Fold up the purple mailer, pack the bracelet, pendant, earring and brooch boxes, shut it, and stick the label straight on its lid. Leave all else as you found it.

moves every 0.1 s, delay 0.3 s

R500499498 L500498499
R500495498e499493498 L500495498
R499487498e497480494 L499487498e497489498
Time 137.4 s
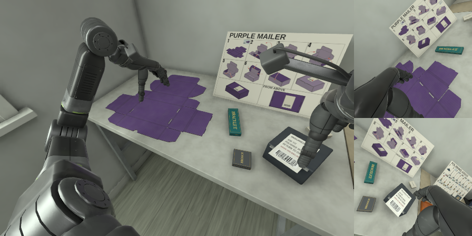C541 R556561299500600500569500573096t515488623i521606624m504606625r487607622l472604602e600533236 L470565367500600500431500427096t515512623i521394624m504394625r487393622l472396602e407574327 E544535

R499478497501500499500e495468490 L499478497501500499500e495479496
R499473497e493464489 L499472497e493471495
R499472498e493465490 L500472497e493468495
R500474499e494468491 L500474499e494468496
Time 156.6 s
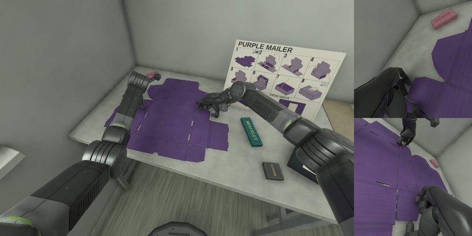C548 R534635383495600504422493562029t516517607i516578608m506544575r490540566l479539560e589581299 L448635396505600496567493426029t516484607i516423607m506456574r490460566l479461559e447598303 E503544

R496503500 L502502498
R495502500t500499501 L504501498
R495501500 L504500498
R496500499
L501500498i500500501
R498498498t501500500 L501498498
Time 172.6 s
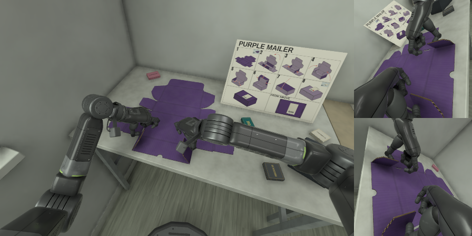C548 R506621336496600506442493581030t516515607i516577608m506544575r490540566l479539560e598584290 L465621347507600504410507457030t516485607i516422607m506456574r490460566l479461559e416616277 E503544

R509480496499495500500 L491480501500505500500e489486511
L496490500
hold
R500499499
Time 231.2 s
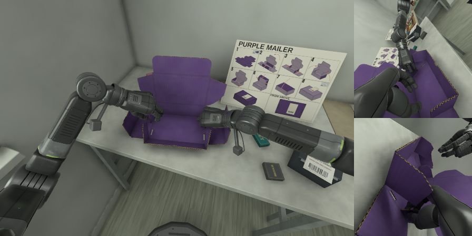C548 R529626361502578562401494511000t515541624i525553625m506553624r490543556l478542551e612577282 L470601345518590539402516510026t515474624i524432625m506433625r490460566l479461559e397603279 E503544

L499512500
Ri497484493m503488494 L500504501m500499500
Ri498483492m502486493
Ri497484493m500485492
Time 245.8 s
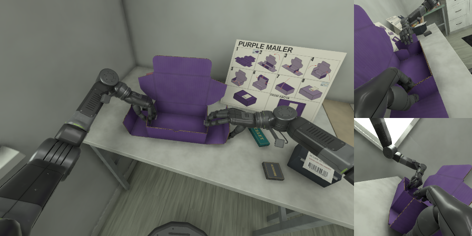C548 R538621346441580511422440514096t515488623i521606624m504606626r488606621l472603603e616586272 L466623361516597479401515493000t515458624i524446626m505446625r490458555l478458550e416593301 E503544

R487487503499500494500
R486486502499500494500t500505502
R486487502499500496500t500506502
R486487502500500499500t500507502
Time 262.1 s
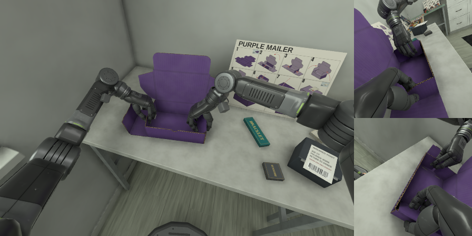C548 R522622349523596486404525515030t515522624i521565625m504570625r487573621l473568609e591561303 L466623362515597480401514493000t516457624i525446626m507446624r490457555l478458551e416593301 E503544

Rt499501500
hold
R501501499500500501500
R502504500501500505500t500501500i500501501
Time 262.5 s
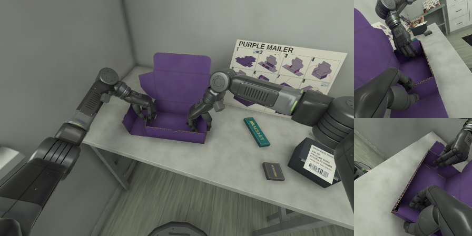C548 R522623349526595485405528514034t515520624i521567625m504572625r487573621l473568609e589561304 L466623362515597480401514493000t516457624i525446627m507446624r490457555l478458551e416593301 E503544

R503507500502501509500r500501500
R503509500502502511500m500501501
R504509500502502511500t500501500
R504509500502501511500i500499499
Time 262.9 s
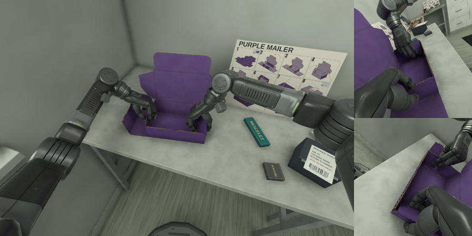C548 R523624349520597486404522515035t515520625i521569626m504572625r487573621l473568609e592563302 L466623362516597480401514493000t516457624i525446627m507446624r490457555l478458551e416593300 E503544

R504510500502501511500
R504511500502501511500
R505510500502501510500i500499500
R504506500502501506500
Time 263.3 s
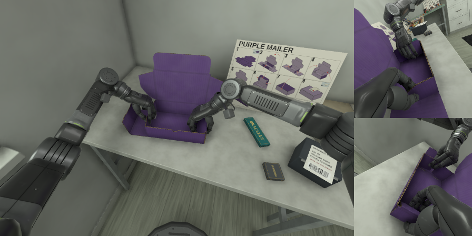C548 R523628350504599488402506517036t515520625i521569625m504573626r487574621l473568609e597569298 L466623362516597480401514493000t516457624i525446627m507446624r490457555l478458551e416593300 E503544

hold
Rl499500500
Rt501501500
hold
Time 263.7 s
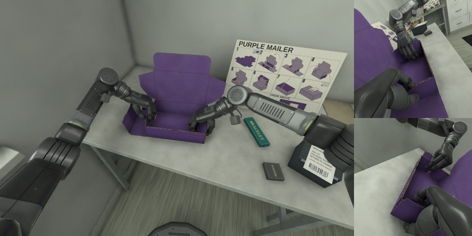C548 R523630350494599491402496518037t515520625i521570625m505573625r487574621l473568609e599573295 L466623362516597480401514493000t516457624i525446627m507446624r490457555l478458551e416593301 E503544

R503502499500500500500t501509498i500494499m499498500l500498500
R504501499500501502500t501516496i500490498m499496499r500499500
R505500499500501503500t501516497
R505499499500501503500t501516496i499489497m500495499r500498500l500497499
R504497499500501504500t501516497i499487497
R504496499501500504500t502516496i499485496m500497499r500498500
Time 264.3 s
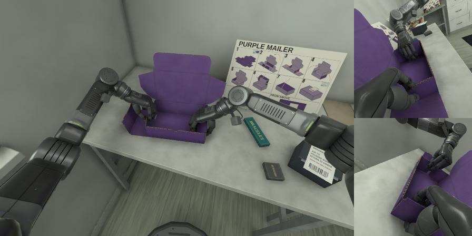C548 R523630350492599491402494518032t515523624i521569625m504571625r487573621l473569609e601574294 L466623362516597480401514493000t516457624i525446627m507446624r490457555l478458551e416593301 E503544

R504497499501500503500t502516496i500485496m500497500r500498500e505499496
R503498499501501503500t502517495i500484495m500495499r500498500l501497500
R503498499500501503500
R503499498t502518495i499485496m501495499r500498500l500497500
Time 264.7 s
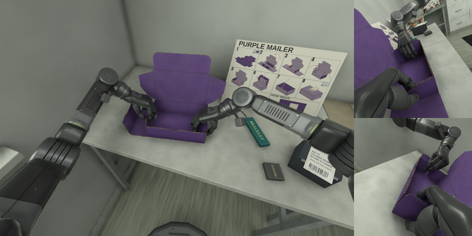C548 R525629350487599492402489518025t515527623i521567625m504569624r487571621l473568609e602575292 L466623362516597480401514493000t516457624i525446627m507446624r490457555l478458551e416593300 E503544

R502499498500500502500
R502499498501500502500t502518494i499484495m500494498r500498500l500496499
R502500499500500501500t502519494i499483495m500493498r500497500
R501501500498500498500t502520493i499483494m500493498l501496499
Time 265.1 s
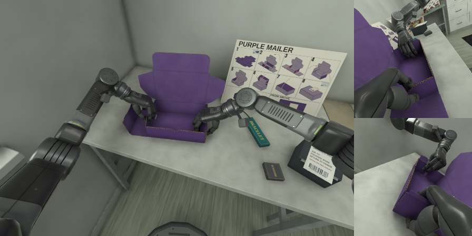C548 R526629349484598492403486519019t515531623i521564625m504566625r488569621l473566609e604575291 L466623362516597480401514493000t516457624i525446627m507446624r490457555l478458551e416593300 E503544

R500501500497500496500t502521493i499483494m500493498r500497499
R499501500497500496500t502523491i500482493m500493498r500497499
R499501500498500497500t502525491i500482493m500493498
R500500500t503527489i499481493m500493498l500498500
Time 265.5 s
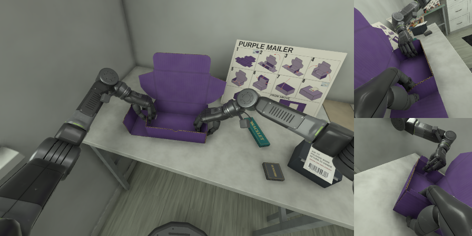C548 R526630349485598491403487519016t515532623i520562625m504564624r488566621l473564608e603575292 L466623362516597480401514493000t516457624i525445627m507446624r490457555l478458551e416593300 E503544

R500499500499500499500
Rt503529488i499481493m501493499r500498500l500498500
hold
hold
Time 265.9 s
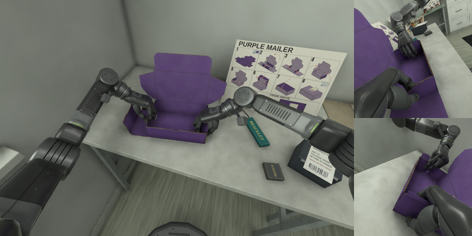C548 R526630350488599489402491519013t515533623i521560625m504562623r487564620l473563608e602574293 L466623362516597479401514493000t516457624i525445627m507446624r490457555l478458551e416593300 E503544

R499500499499500500500t503529487i498481492m500494499r500498500l500497500
R499499498494500499500
R500498497489499499500
R500498497486499498500t503530487m500495499r500497499l500497500
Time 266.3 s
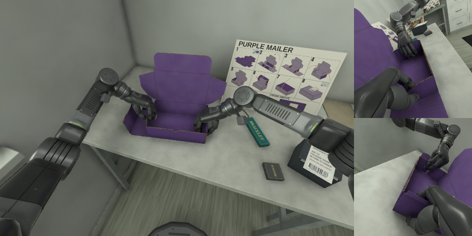C548 R526630350489599488402491519012t515533623i522559625m505561624r487562621l473562608e601574293 L466623362515597479401514493000t516457624i525445627m507446624r490457555l478458551e416593300 E503544

R500499497486500498500t503532486i497481492m500495499r500498500
R501499497490500499500
Ri499481492m500495499r500501501l500497499
hold
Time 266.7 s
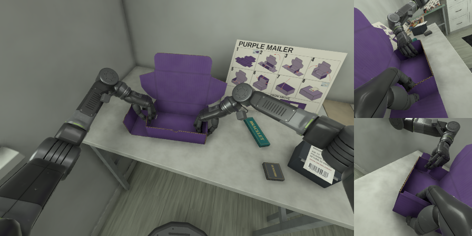C548 R526629349490596475402495519010t514533624i522557625m504559624r487560619l473559609e597574296 L466623362516597479401514493000t516457624i525445627m507446624r490457555l478458551e416593300 E503544

hold
Rt507531486r500500501l501498500
Rt507529487m500498499r500501501
R501500500492501501500t506525490i494487494m500500501
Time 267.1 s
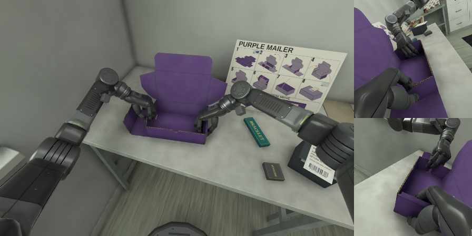C548 R526629348491595471402497519006t513534623i526555625m504557624r488559619l472557608e596574297 L466623362515597479401514493000t516457624i525445627m507446624r490457555l478458551e416593300 E503544

R501501501486501502500t505521492i494488495m500501501r500502501
R501503502482501503500t505519493i495489495l501498500
R502506503481501503500t506518494i498492496m500498498r500502501l502499500
R503510503481502503500t504518494i499494497l500501500
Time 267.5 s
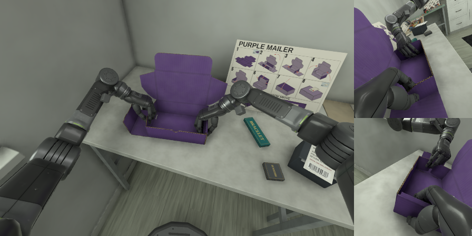C548 R526629349491594467402497519007t513534624i524555625m504557625r488559619l473557609e593574299 L466623362516597480401514493000t516457624i525445627m507446624r490457556l478458551e416593301 E503544

R504512503482503503500t503518494i500496499m500499499
R504514502484503503500i500498499m500501500
Rt503518495i500498500
hold
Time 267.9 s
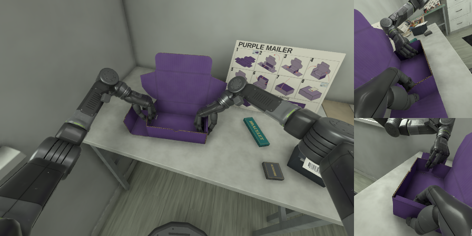C548 R526627350491589454402499517007t513530625i521551623m504556623r488561621l474556609e586574304 L466622363516597480401515493000t516457624i525445627m506446624r490457556l478458551e417593302 E503544

Ri500499500
hold
R504512500489504502500t502510497
R504509500490504502500t500501500i500499500
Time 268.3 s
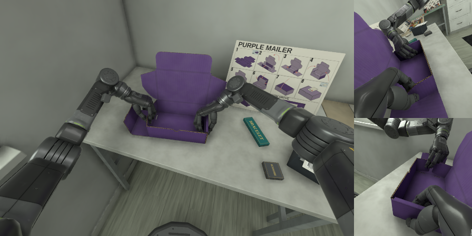C548 R526628351491588453401499517009t513529625i521550623m504557623r488561621l473557609e585575304 L466623363516597480401514493000t516457624i525445627m506446624r490457556l478458551e417593302 E503544

R504506499491503502500t500499500i500501500m500501500r500501500l500501500e495502501 Li496515494m498519488
R504503499492503502500t500499500i500502500m500502500r500502500l500502500
R504500499494503502500t501499499i500503500m500503500r500503500l500503500
R503497498497502502500t501499499i500504500m500503500r500503500l500503500
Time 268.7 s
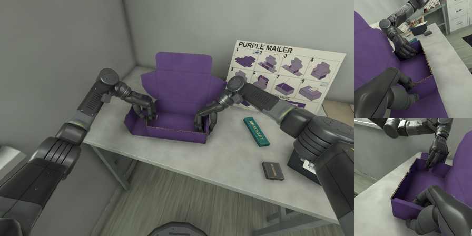C548 R526627350491588453402499518011t512527625i521550623m504557623r488562621l473557609e586574303 L466623362516597479401514493000t516457624i525445627m506446624r490457556l478458551e417593301 E503544

R502494497501502501500t502495499i500513501m500509501r500508501l500508500
R502491496506501500500t502494500i500516502m500511502r500510501l500510501
R501489496511501499500t501497500i500513501r500507501l499510501
R500488496515500499500t501500500i500507501r500502500l499507500
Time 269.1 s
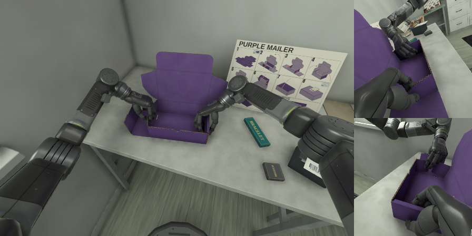C548 R526626349490588453402499519020t513525624i521556624m504562624r488567621l473562609e588573301 L466623362515597479401514493000t517457624i526444627m506446624r490457555l478458551e416593300 E503544

R499487496517500498500r500498500
R499485496517500498500i500502500
R500482496517500498500t500501500i500501500e520486490
R500479496516500498500
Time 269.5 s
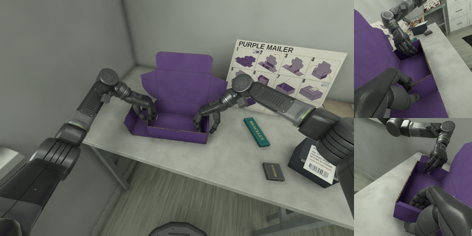C548 R526622348492596472402497519033t515522624i521570625m504570625r488573622l473573609e598570297 L466623361515597479401514493000t517457624i526445627m506446624r490457556l478458551e416593300 E503544

R500474496515500498500
R500470496514500498500
R501469497512500499500
R501472497509500499500
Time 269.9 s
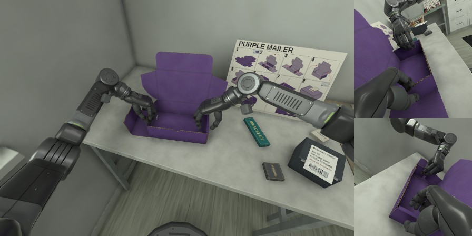C548 R527614348495600495402496518033t515523624i521571625m504570625r488571622l472573609e606564292 L466623361515597479401514493000t517457624i526445627m506446624r490457556l478458551e416593300 E503544

R500480498506500499500
hold
hold
hold
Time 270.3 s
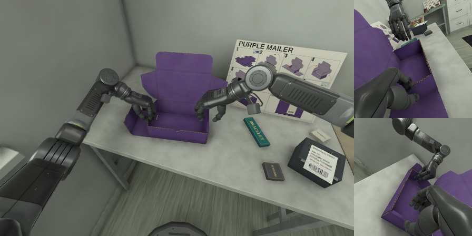C548 R527603348497600509402495518033t515523624i521571625m504570625r488571622l472573609e610559290 L466623362515597479401514493000t517457624i526445627m506446624r490457556l478458551e416593300 E503544

R500499499
hold
R501498498
hold
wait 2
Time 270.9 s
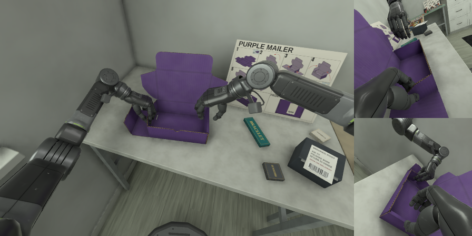C548 R527602347497600509402495518033t515523624i521571625m504570625r488571622l472573609e610559290 L466623362515597479401514493000t517457624i526445627m506446624r490457556l478458551e416593300 E503544

R495499501500503500500t500495500i500505500m500505500r500505500l500505500 Lt503480492i497510497m499512494
R488499504499507500500t500490500i500510500m500511500r500511500l501508500e494495506 Lt501497499i500502500m500502499
R480499507498511501500t500485500i500515500m500515500r500513500l500515500e488493511 Lt500501500i500499500m500499500
R476499510498514501500t500483500i500516500m500517500r500515500l500515499 Lt500501500i500499500m500499500
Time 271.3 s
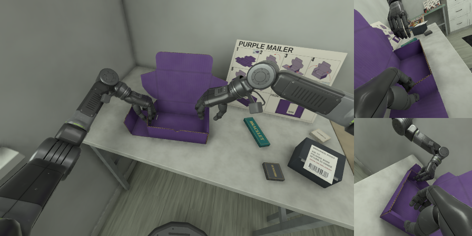C548 R527602348497600509402495519035t515522624i521572625m504572625r488572622l472575609e610559290 L466623362515597479401514493000t517457624i526444627m507446625r490457556l478458551e416593300 E503544

R473499511497516501500t500486500i500513500m500513500r500514500l500510498 Lt500501500i500497500m500498500
R471499513497518501500l500506498 L500499499t500501499i499497499m500497499
R472502512498517501500 L498491501t500507499i500490499m500493500r500501502l500501502
R474505511498516501500 L497482503t499513499i499488498m500488500r500501503l500502504
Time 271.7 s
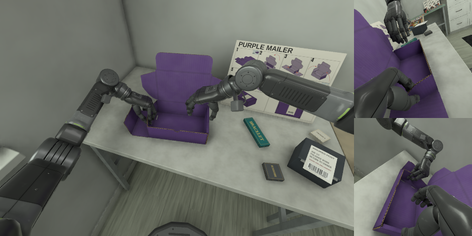C548 R517603352498600506407495538074t515503624i521591626m504591625r488591622l473592608e604557295 L466624362515597479401514493002t516461625i526444627m507444625r490457556l478458551e416593300 E503544

R480512508498512501500 L496474505t499512500m500490501r500502507l501502506
R487518505499508500500 L496472505i499496499m500496500l500500504
R493522502500505500500 L493471505501501501500i499500500r500500503l500500502
R497524501500503500500e495509502 L490472504503502501500m500501500r500500502l500500502
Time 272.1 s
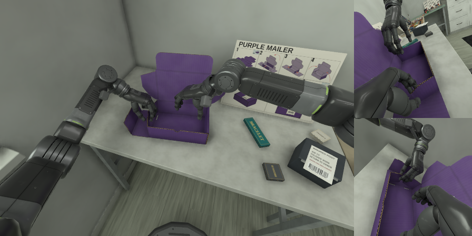C548 R507605356497600502418496557080t515499624i521594625m504594625r488595622l473595607e595556301 L465618363515597479401514493024t516471624i524432626m507433625r490459560l478460555e416591302 E503544

R499524500 L482474505506503503500i500501500r500500502
R499524499 L475475505510504504500r500500502
R500524498 L468477505512505506500r500500502l501500501
R501523499 L469485503512506506500
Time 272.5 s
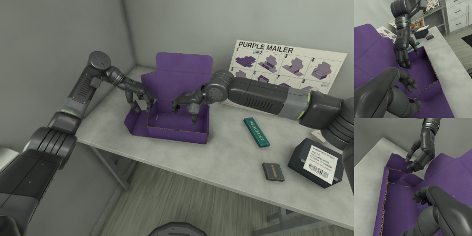C548 R505615357498600502421497561080t515499624i521594625m504594625r488595622l473595607e592560302 L460606365513598483401513496027t515474624i524432626m507433625r490460564l478460558e414584304 E503544

R501520499 L479500502509505504500
R500515499 L492513500l500501501
R501511499 L499513500
R501507500
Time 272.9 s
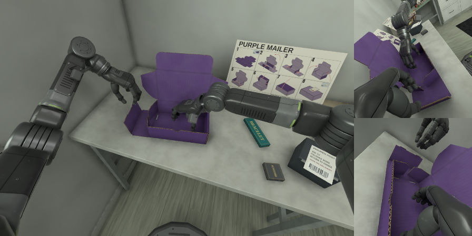C548 R505625357498600502421497561080t515499624i521594625m504594625r488595622l473595607e592566302 L448601368505600499400505505026t515474624i524433625m507433625r490460566l479460559e408581303 E503544

R501505499
R500505498
R500506499
R500506499
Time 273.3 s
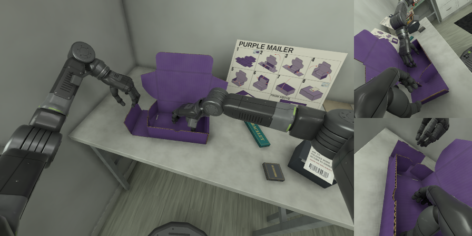C548 R505629357498600502421497561080t515499624i521594625m504594625r488595622l473595607e591568301 L448605368505600499400505505026t515474624i524433625m507433625r490460566l478461560e408582302 E503544

hold
hold
R502505499t501502501
Rt502503501 L501499499
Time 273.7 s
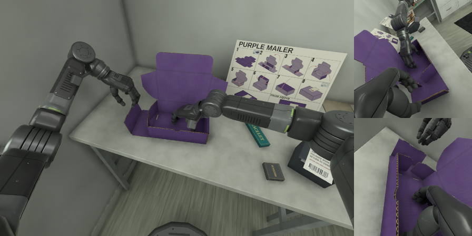C548 R504630358498600502421497561081t514498624i521594625m504594625r488595622l473595607e590568302 L448605368505600499400505505026t515474624i524433625m507433625r490460566l478461560e408582303 E503544

hold
Rt502504500 L505501499500501500500t500496500i500505500m500504500
L512504499501502500500
Rt502504500 L518509498501503500500t500496500i500505500m500504500
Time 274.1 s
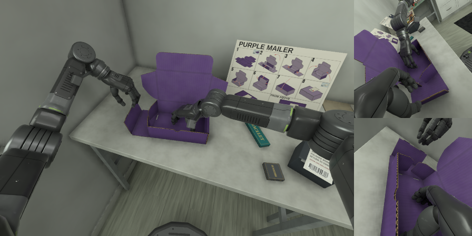C548 R504630358499600502421498561081t514497624i521594625m504594625r488595622l473595607e590568302 L448605368505600499400505505026t515474624i524433625m507433625r490460566l478461560e408582303 E503544

Rt502505501 L519514498501504500500t500496500m500503500
L514518499t500498500m500501500
L509521499t500490497i499506498m499505498r500500498l501499498
Rt501505501 L506522498t499500500i500501500m499500500r500500501l500499500
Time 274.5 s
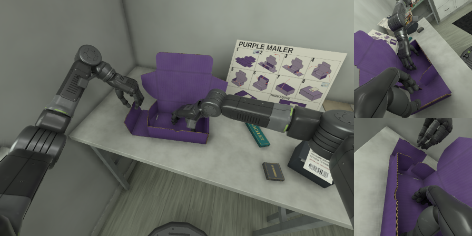C548 R504630358499600502421498561081t515498624i521594625m504594625r488595622l473595607e590568302 L454609368505600500401505509016t516469624i524438625m507438625r490460566l478461560e411584303 E503544

L505521498t500495499i499503499m500502499r500500499l500500499
Rt501506501 L508517498t500504502i500497501m500498501r500500501l500500501
L512511498
Rt502506501 L516506497
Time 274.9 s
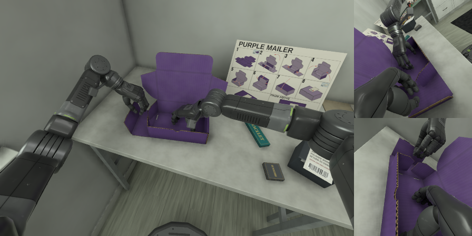C548 R504630358499600501421498561081t515498624i521594625m504594625r488595622l473595607e590568302 L457618368505600500401505510009t515465623i523441625m506440624r490460566l478461559e413588302 E503544

L517502497t500501500
Rt502506501 L517500497
L517499497
Rt502507501 L517500497
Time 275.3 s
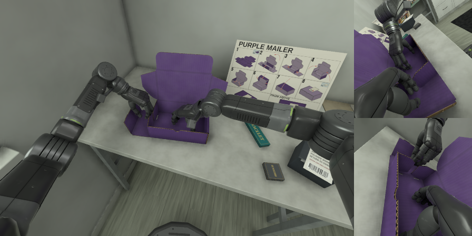C548 R504630358499600501421498561081t515498624i521594625m504594625r488595622l473595607e590568302 L462622367505600500401505510013t515467625i523439625m506439625r490460566l479461560e415591302 E503544

L517500497
L513500497
L507499498
Lm501500501
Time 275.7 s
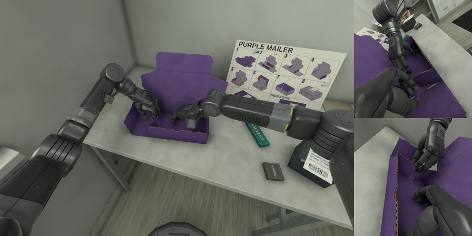C548 R504630358499600501421498561081t515498624i521594625m504594625r488595622l473595607e590568302 L469622366505600500401505510013t515467624i523439625m506439625r490460566l479461560e418592302 E503544

hold
hold
Rt502507501
L496497500t500505500i500494500m499495499
